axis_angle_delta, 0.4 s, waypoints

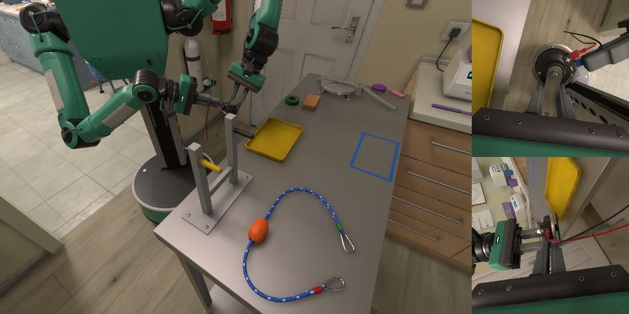R 435 294 139, -3 92 -39, -1 -39 -92, 4. L 417 365 117, 0 -41 -91, -57 -75 34, 19. Camera 1074 245 505, -71 13 -70, 20 98 -2

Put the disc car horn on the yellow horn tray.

right position: -0.1 1.5 -0.8; rotation: 0.49 0.48 0.73 1.0; gripper: 0.0
left position: -0.1 -0.6 0.3; rotation: -0.74 -0.23 -0.63 1.7; gripper: 0.0
